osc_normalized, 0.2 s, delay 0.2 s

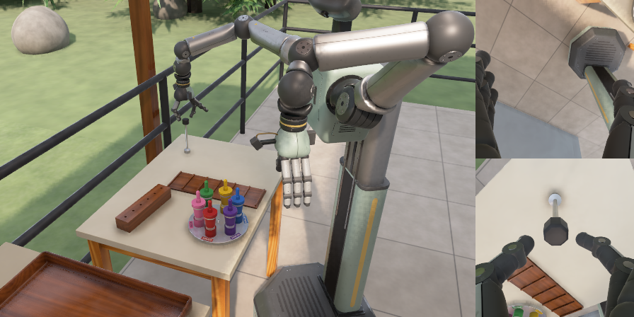R 529 -519 194, 0 0 -100, -89 -46 1, 46, tips 0 -32 145, 23 102 129, 0 31 147, -23 103 129. L 336 447 437, 0 0 -100, 0 -100 0, 126, tips 0 76 145, 23 -74 147, 0 -74 147, -23 -74 147. Base. Camera 604 1230 974, -16 -85 -50, -98 18 1

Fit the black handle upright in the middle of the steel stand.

[-0.001, 0.001, -0.031, 0.000, 0.000, 0.000, 0.28, 0.000, 0.000, 0.000, 0.000, 0.000, 0.000, 0.000, 0.000, 0.000, 0.000, 0.000, 0.000, 0.001, -0.002, 0.000, 0.000, 0.000, 0.000, -1.00, 0.000, 0.000, 0.000, 0.000, 0.000, 0.000, 0.000, 0.000, 0.000, 0.000, 0.000, 0.000, 0.000, 0.000, 0.000]
